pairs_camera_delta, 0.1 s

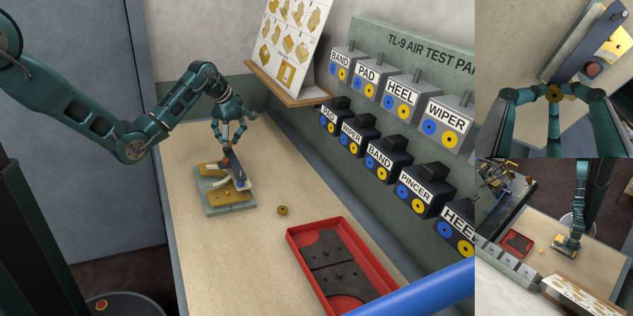R -30 -51 979, -1 82 58, -92 22 -33, 25, tips 0 -21 151, 19 11 152, -18 10 152. Base. Camera 655, 1 -82 -57

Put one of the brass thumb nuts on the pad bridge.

position x=+0 y=+0 z=+0 grip=-14 thumb thumb_x=+0 thumb_y=+8 thumb_z=-4 index index_x=-14 index_y=-8 index_z=-7 middle middle_x=+14 middle_y=-6 middle_z=-6 | base forward=+0 left=+0 turn_left=+0.0
